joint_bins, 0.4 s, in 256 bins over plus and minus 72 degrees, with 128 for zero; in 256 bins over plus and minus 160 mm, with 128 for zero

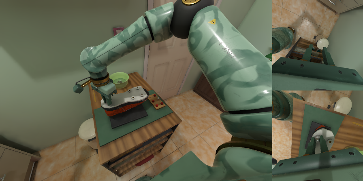R joints 129 10 -125 95 143 -74 150, 475 -40 210, 0 1 -100, 88 47 0, 16. L joints 95 71 -71 104 130 -126 -4, 476 413 262, 13 5 -99, 97 18 14, 34. Torso joints 311. Base. Head -26 43. Camera 152 -37 552, 66 -33 -68, -44 -90 0

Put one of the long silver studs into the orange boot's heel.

127 128 129 127 127 127 125 60 128 128 128 128 128 128 128 78 128 128 128 128 128 128
